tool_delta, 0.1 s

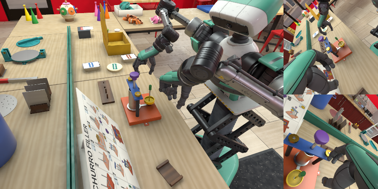R 30 488 799, -3 100 2, -100 -2 -6, 45, tips 15 17 124, 24 77 126, 6 76 126, -10 40 64, -22 39 58. L 121 374 448, 0 100 -1, 33 0 -94, 30, tips 15 -24 125, 24 -69 125, 7 -69 125, -10 -40 66, -21 -39 60. Base. Camera 690, 2 62 78, 100 -4 0

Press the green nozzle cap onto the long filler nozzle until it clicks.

R466522482500501463501t500499500i500500500m500501500r500500501l500500501 L500500501500500500501t500500500i500500500r500500500l500500500
